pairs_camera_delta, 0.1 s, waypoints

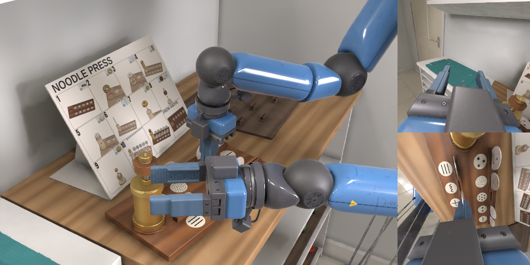R 21 56 977, -5 81 58, -75 -41 51, 1. L -59 83 654, -100 3 -7, -7 -50 86, 63. Base. Camera 670, 1 -86 -50

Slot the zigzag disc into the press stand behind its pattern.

R: position x=-5 y=+27 z=+4 rotation rx=-0.3 ry=-0.1 rz=+0.2 grip=-1 | L: position x=+0 y=-1 z=+0 rotation rx=+0.0 ry=+0.1 rz=+0.1 | base forward=+1 left=+0 turn_left=+0.0
